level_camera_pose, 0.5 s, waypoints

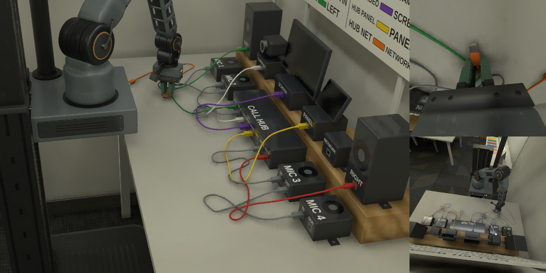R -95 872 1754, -1 100 -1, -97 0 23, 14. Base. Camera 889, 2 51 86, 100 -4 0
R476718688499600499403500523014 B500500500

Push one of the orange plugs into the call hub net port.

R476710688500600499403500523000
